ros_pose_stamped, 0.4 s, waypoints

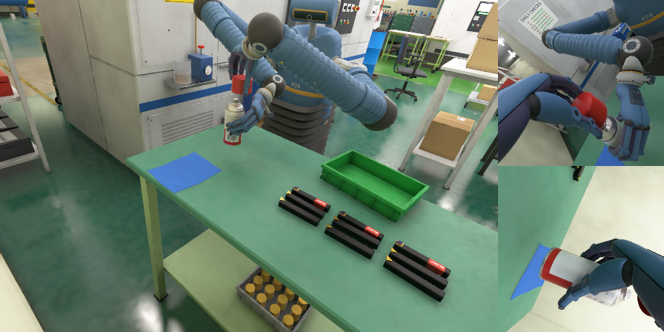R 774 138 955, 71 -51 -48, 60 80 4, 67, tips 14 0 145, 23 84 143, 6 81 143, -11 80 139. L 769 174 1109, -15 -27 -95, 48 83 -30, 66, tips 15 -6 146, 23 -87 142, 6 -88 143, -11 -80 137. Camera 1445 739 1365, -68 -50 -53, -64 76 10
right_pose: {position: {x: 0.7742, y: 0.1381, z: 0.9551}, orientation: {x: 0.279, y: 0.815, z: -0.144, w: 0.487}}
right_gripper: {position: 0.0673}
right_thumb: {thumb_x: 0.0139, thumb_y: 0.0005, thumb_z: 0.1448}
right_index: {index_x: 0.0225, index_y: 0.0843, index_z: 0.1431}
right_middle: {middle_x: 0.0057, middle_y: 0.0811, middle_z: 0.1434}
right_ring: {ring_x: -0.0107, ring_y: 0.0797, ring_z: 0.1389}
left_pose: {position: {x: 0.7687, y: 0.1740, z: 1.1086}, orientation: {x: -0.255, y: -0.955, z: 0.149, w: 0.037}}
left_gripper: {position: 0.0661}
left_thumb: {thumb_x: 0.0149, thumb_y: -0.0064, thumb_z: 0.1458}
left_index: {index_x: 0.0233, index_y: -0.0875, index_z: 0.1424}
left_middle: {middle_x: 0.0058, middle_y: -0.0876, middle_z: 0.1426}
left_ring: {ring_x: -0.0109, ring_y: -0.0798, ring_z: 0.1374}

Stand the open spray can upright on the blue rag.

right_pose: {position: {x: 0.7738, y: 0.1390, z: 0.9561}, orientation: {x: 0.280, y: 0.815, z: -0.144, w: 0.487}}
right_gripper: {position: 0.0519}
right_thumb: {thumb_x: 0.0144, thumb_y: 0.0265, thumb_z: 0.1472}
right_index: {index_x: 0.0208, index_y: 0.0613, index_z: 0.1391}
right_middle: {middle_x: 0.0057, middle_y: 0.0686, middle_z: 0.1401}
right_ring: {ring_x: -0.0107, ring_y: 0.0769, ring_z: 0.1382}
left_pose: {position: {x: 0.7284, y: 0.2573, z: 1.1053}, orientation: {x: -0.222, y: -0.964, z: 0.146, w: 0.033}}
left_gripper: {position: 0.0511}
left_thumb: {thumb_x: 0.0161, thumb_y: -0.0350, thumb_z: 0.1463}
left_index: {index_x: 0.0214, index_y: -0.0636, index_z: 0.1381}
left_middle: {middle_x: 0.0059, middle_y: -0.0737, middle_z: 0.1395}
left_ring: {ring_x: -0.0106, ring_y: -0.0778, ring_z: 0.1371}
